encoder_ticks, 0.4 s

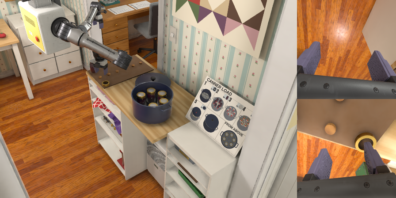R joints 54 53 -100 137 -134 81 -116, 263 -198 933, 0 1 -100, 43 -90 0, 64. L joints 46 -10 33 79 -33 -114 -33, 595 338 1024, 0 0 -100, 0 -100 0, 94. Torso joints 551. Base. Camera -654 -1792 2083, 52 60 -62, 76 -66 0
2659,2657,909,3609,522,2966,730,64,2574,1934,2425,2949,1675,754,1675,94,551,0,0,2048

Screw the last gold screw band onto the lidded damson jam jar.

2647,2743,848,3560,474,2852,508,64,2575,1934,2424,2948,1675,755,1675,94,551,0,0,2048
